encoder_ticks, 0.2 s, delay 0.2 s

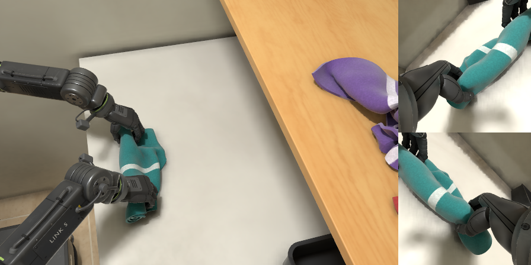R joints 27 23 -53 87 15 -58 44, 515 -69 29, -7 7 -100, 99 16 -5, 23, tips 13 21 105, 18 58 106, 3 57 105, -11 52 102, -23 53 92. L joints 14 13 -28 89 12 -61 21, 515 102 29, -7 -8 -99, -99 16 5, 24, tips 13 -21 105, 17 -58 106, 3 -57 105, -11 -52 103, -23 -53 92. Torso joints 840. Base. Camera 529 -493 851, 17 57 -81, 97 -25 4
2355,2307,1441,3039,2224,1386,2552,23,13,21,105,18,58,106,3,57,105,-11,52,102,-23,53,92,2202,2202,1730,3059,2179,1356,2288,24,13,-21,105,17,-58,106,3,-57,105,-11,-52,103,-23,-53,92,840,0,0,2048

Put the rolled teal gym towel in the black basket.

2356,2306,1442,3039,2234,1378,2551,20,13,23,104,18,57,105,3,57,105,-11,52,102,-23,54,92,2204,2200,1728,3057,2181,1345,2287,20,13,-25,104,17,-56,105,3,-56,105,-11,-52,102,-23,-53,92,840,0,0,2048
